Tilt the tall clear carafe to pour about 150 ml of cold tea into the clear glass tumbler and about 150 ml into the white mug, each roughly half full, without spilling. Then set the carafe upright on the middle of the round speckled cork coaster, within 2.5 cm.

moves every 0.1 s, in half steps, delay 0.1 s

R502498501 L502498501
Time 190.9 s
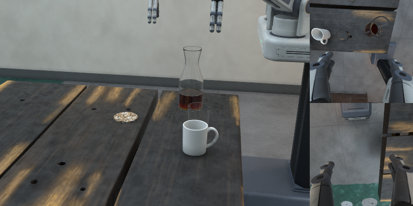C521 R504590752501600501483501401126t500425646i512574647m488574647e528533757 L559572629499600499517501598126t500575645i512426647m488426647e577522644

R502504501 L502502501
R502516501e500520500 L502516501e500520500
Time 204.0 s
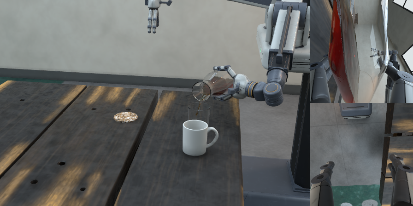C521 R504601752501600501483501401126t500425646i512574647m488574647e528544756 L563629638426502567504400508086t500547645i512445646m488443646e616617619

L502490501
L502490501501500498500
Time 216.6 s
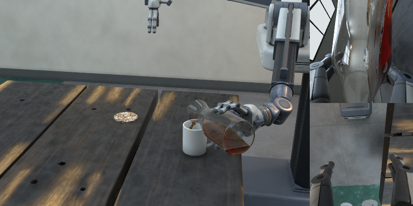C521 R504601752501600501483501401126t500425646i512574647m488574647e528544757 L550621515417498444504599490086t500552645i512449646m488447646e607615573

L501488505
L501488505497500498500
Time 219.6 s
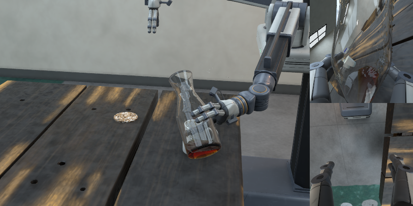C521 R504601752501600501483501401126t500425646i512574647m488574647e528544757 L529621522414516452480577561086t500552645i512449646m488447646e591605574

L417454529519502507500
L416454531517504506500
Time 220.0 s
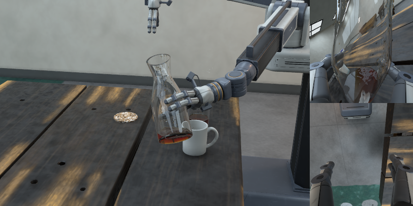C521 R504601752501600501483501401126t500425646i512574647m488574647e528544757 L510612528412518456478567571086t500552645i512449646m488447646e576597577

L422460544517504506500
L424460548519504504500
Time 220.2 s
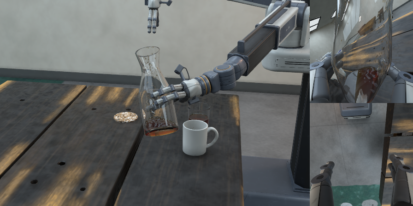C521 R504601752501600501483501401126t500425646i512574647m488574647e528544757 L499607533411519459477560577086t500552645i512449646m488447646e565592580

L434464551519504504500
L444466555516504505500
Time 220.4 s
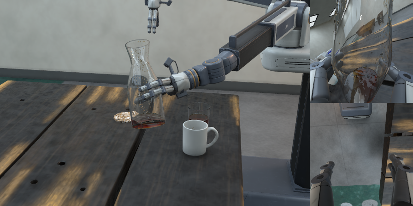C521 R504601752501600501483501401126t500425646i512574647m488574647e528544757 L493605537410520461478555581086t500552645i512449646m488447646e562590581

L456474550514504504500
L466478545510502503500
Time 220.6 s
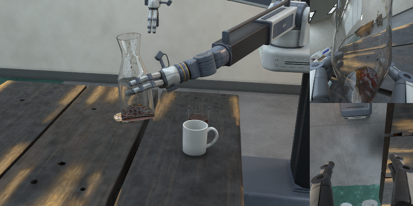C521 R504601752501600501483501401126t500425646i512574647m488574647e528544757 L486602542409521464478549584086t500552645i512449646m488447646e557587585

L477482535508502502500
L482484529506502501500
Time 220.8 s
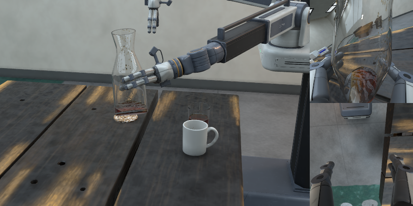C521 R504601752501600501483501401126t500425646i512574647m488574647e528544757 L482600547409521465478545586086t500552645i512449646m488447646e553585588

L492488516
hold
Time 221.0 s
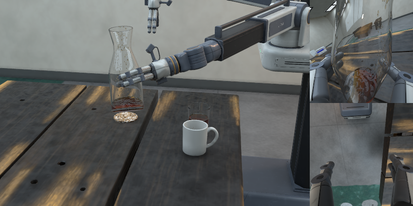C521 R504601752501600501483501401126t500425646i512574647m488574647e528544757 L479599551408522467479543588086t500552645i512449646m488447646e551584591

hold
hold
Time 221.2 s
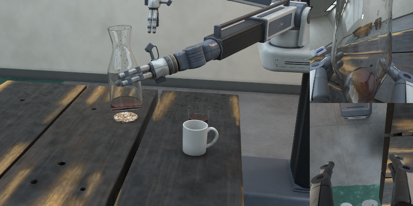C521 R504601752501600501483501401126t500425646i512574647m488574647e528544757 L479599551408522467478543588086t500552645i512449646m488447646e551584591

hold
hold
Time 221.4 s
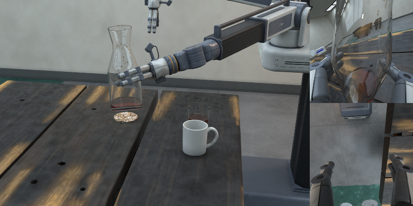C521 R504601752501600501483501401126t500425646i512574647m488574647e528544757 L479599551408522467479543588086t500552645i512449646m488447646e551584591

hold
hold
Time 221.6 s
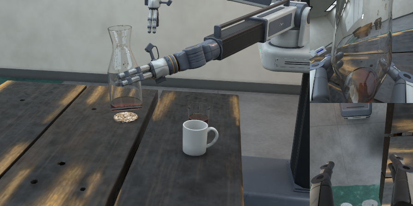C521 R504601752501600501483501401126t500425646i512574647m488574647e528544757 L479599551408522467479543588086t500552645i512449646m488447646e551584591

hold
hold
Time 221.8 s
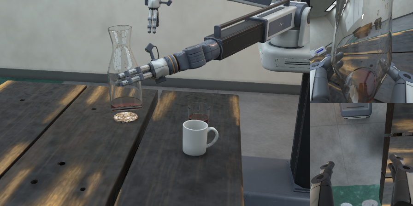C521 R504601752501600501483501401126t500425646i512574647m488574647e528544757 L479599551408522467479543588086t500552645i512449646m488447646e551584591

hold
hold
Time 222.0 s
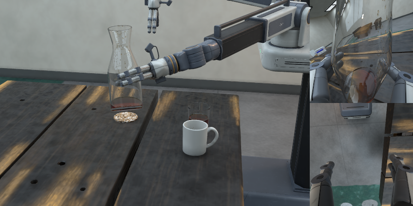C521 R504601752501600501483501401126t500425646i512574647m488574647e528544757 L479599551408522467479543588086t500552645i512449646m488447646e551584591

hold
hold
